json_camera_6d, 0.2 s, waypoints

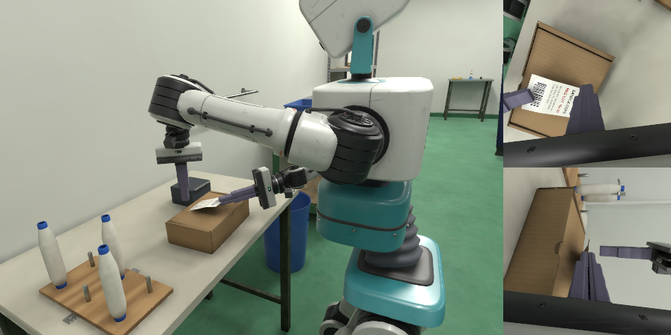R -92 106 933, -94 28 -19, -23 -95 -23, 0. L -207 90 913, 4 94 33, -99 8 -11, 0. Base. Camera 515, -4 -94 -33
{"right": {"position": [-0.092, 0.106, 0.933], "rotation": [0.243, 0.176, -0.954, -0.229, -0.945, -0.233], "gripper": 0.000}, "left": {"position": [-0.207, 0.090, 0.913], "rotation": [0.134, 0.321, -0.938, -0.990, 0.084, -0.113], "gripper": 0.000}, "base": [0.000, 0.000, 0.000]}

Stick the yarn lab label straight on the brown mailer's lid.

{"right": {"position": [-0.088, 0.117, 0.937], "rotation": [0.243, 0.176, -0.954, -0.230, -0.945, -0.233], "gripper": 0.000}, "left": {"position": [-0.178, 0.086, 0.950], "rotation": [0.160, 0.319, -0.934, -0.986, 0.093, -0.137], "gripper": 0.000}, "base": [0.000, 0.000, 0.000]}
